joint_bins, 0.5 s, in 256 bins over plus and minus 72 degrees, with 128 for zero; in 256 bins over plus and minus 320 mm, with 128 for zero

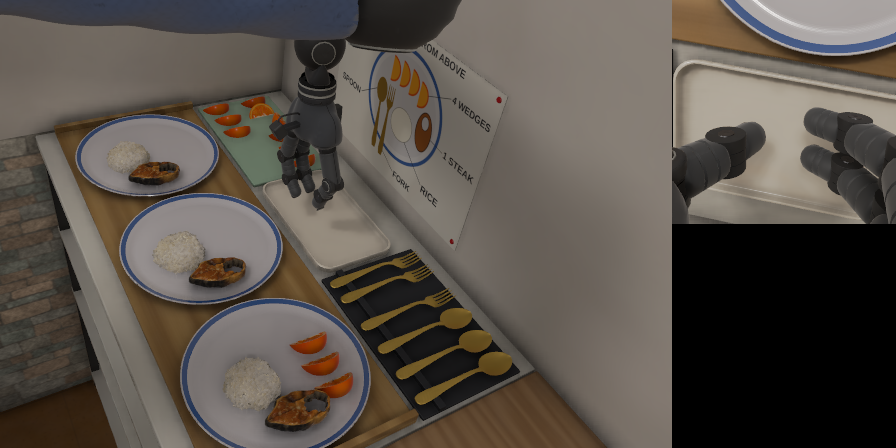R joints 89 52 -111 94 -73 -4 63, 746 -441 82, -4 -8 -100, 36 93 -9, 26, tips 0 -25 177, 15 24 178, -15 24 178. Torso joints 855. Base. Camera -2 -874 771, 67 34 -66, 54 -84 12

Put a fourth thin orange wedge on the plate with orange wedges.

124 107 133 100 132 137 118 44 128 128 128 128 128 128 128 128 128 128 128 128 128
